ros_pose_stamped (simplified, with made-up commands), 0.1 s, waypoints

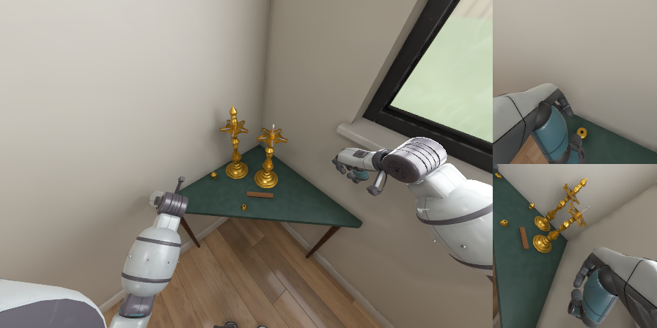R 574 -325 297, 20 -28 -94, 82 58 0, 0, tips 24 45 133, 27 71 136, 9 55 93. L 534 412 65, 48 -1 -88, 0 -100 1, 25, tips 24 -27 133, 25 -90 135, 9 -55 93. Base. Head 6 48. Camera 135 8 804, 67 7 -74, 10 -100 0
right_pose: {position: {x: 0.5738, y: -0.3251, z: 0.2975}, orientation: {x: 0.452, y: 0.874, z: -0.080, w: 0.158}}
right_gripper: {position: 0.0000}
right_thumb: {thumb_x: 0.0240, thumb_y: 0.0451, thumb_z: 0.1329}
right_index: {index_x: 0.0269, index_y: 0.0714, index_z: 0.1359}
right_middle: {middle_x: 0.0088, middle_y: 0.0546, middle_z: 0.0926}
left_pose: {position: {x: 0.5341, y: 0.4117, z: 0.0646}, orientation: {x: 0.969, y: 0.003, z: 0.248, w: 0.003}}
left_gripper: {position: 0.0248}
left_thumb: {thumb_x: 0.0237, thumb_y: -0.0268, thumb_z: 0.1334}
left_index: {index_x: 0.0247, index_y: -0.0895, index_z: 0.1354}
left_middle: {middle_x: 0.0089, middle_y: -0.0545, middle_z: 0.0931}
base: {forward: 0.0000, left: 0.0000, turn_left: 0.000}
head: {pan: 0.099, tilt: 0.839}

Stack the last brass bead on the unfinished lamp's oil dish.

right_pose: {position: {x: 0.5738, y: -0.3250, z: 0.2975}, orientation: {x: 0.452, y: 0.874, z: -0.080, w: 0.157}}
right_thumb: {thumb_x: 0.0241, thumb_y: 0.0452, thumb_z: 0.1329}
right_index: {index_x: 0.0264, index_y: 0.0713, index_z: 0.1358}
right_middle: {middle_x: 0.0084, middle_y: 0.0547, middle_z: 0.0923}
left_pose: {position: {x: 0.5362, y: 0.4196, z: 0.0426}, orientation: {x: 0.967, y: 0.055, z: 0.248, w: -0.014}}
left_gripper: {position: 0.0243}
left_thumb: {thumb_x: 0.0243, thumb_y: -0.0269, thumb_z: 0.1333}
left_index: {index_x: 0.0248, index_y: -0.0898, index_z: 0.1354}
left_middle: {middle_x: 0.0089, middle_y: -0.0545, middle_z: 0.0923}
base: {forward: 0.0000, left: -0.0004, turn_left: 0.000}
head: {pan: 0.086, tilt: 0.839}
